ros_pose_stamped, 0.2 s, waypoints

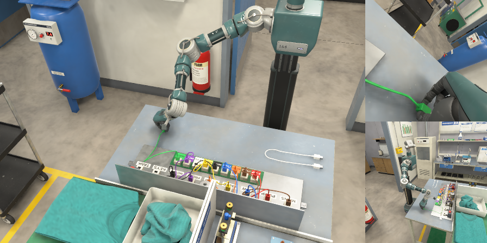R 455 -513 817, -20 3 -98, -16 -99 0, 2, tips 15 33 124, 16 57 125, 6 44 69, -10 40 61, -21 40 55. Base. Camera 1565 33 2003, -68 -27 -68, -32 94 -5
pose: {position: {x: 0.4549, y: -0.5131, z: 0.8171}, orientation: {x: -0.992, y: 0.082, z: 0.099, w: 0.008}}
gripper: {position: 0.0023}
thumb: {thumb_x: 0.0153, thumb_y: 0.0331, thumb_z: 0.1242}
index: {index_x: 0.0160, index_y: 0.0569, index_z: 0.1253}
middle: {middle_x: 0.0062, middle_y: 0.0437, middle_z: 0.0691}
ring: {ring_x: -0.0097, ring_y: 0.0398, ring_z: 0.0609}
little: {little_x: -0.0212, little_y: 0.0397, little_z: 0.0548}
base: {forward: 0.0000, left: 0.0000, turn_left: 0.000}

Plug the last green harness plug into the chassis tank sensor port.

pose: {position: {x: 0.4552, y: -0.5130, z: 0.8177}, orientation: {x: -0.992, y: 0.082, z: 0.097, w: 0.007}}
gripper: {position: 0.0000}
thumb: {thumb_x: 0.0164, thumb_y: 0.0458, thumb_z: 0.1205}
index: {index_x: 0.0180, index_y: 0.0459, index_z: 0.1213}
middle: {middle_x: 0.0061, middle_y: 0.0437, middle_z: 0.0666}
ring: {ring_x: -0.0097, ring_y: 0.0403, ring_z: 0.0582}
little: {little_x: -0.0211, little_y: 0.0407, little_z: 0.0531}
base: {forward: 0.0000, left: -0.0001, turn_left: 0.000}
